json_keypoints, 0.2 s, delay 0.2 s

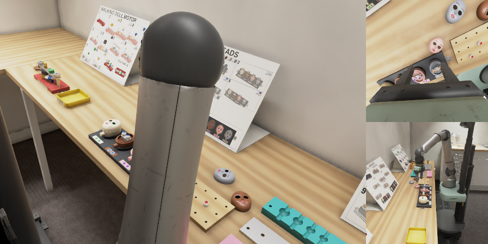R 351 303 105, 0 0 -100, -37 -93 0, 70. Base. Camera -97 -204 558, 60 61 -52, 73 -68 5
{"arm": {"points": [350.3, 302.7, 224.7, 367.5, 344.9, 104.9, 333.8, 261.3, 104.5]}, "base": [0.0, 0.0, 0.000]}

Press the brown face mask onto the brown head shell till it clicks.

{"arm": {"points": [374.6, 191.4, 224.6, 399.6, 228.6, 104.5, 350.0, 153.3, 104.7]}}
